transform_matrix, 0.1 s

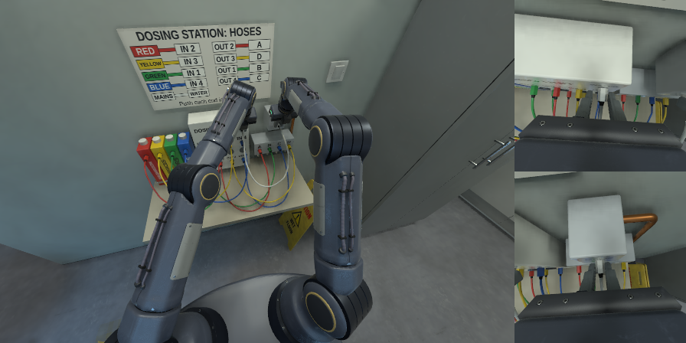R 693 -285 283, 49 0 -87, 0 -100 0, 17. L 691 -110 287, 50 -1 -86, 0 -100 1, 28. Base. Camera 52 -22 706, 66 -17 -73, -25 -97 0
right matrix: 0.873 -0.002 0.488 0.693 0.000 -1.000 -0.003 -0.285 0.488 0.002 -0.873 0.283; gripper: 0.017
left matrix: 0.864 -0.002 0.503 0.691 0.002 -1.000 -0.007 -0.110 0.503 0.007 -0.864 0.287; gripper: 0.028
base: 0.000 0.000 0.000

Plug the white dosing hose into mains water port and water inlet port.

right matrix: 0.869 -0.002 0.496 0.675 -0.004 -1.000 0.003 -0.284 0.496 -0.005 -0.869 0.304; gripper: 0.030
left matrix: 0.864 -0.002 0.504 0.672 0.002 -1.000 -0.007 -0.110 0.504 0.007 -0.864 0.307
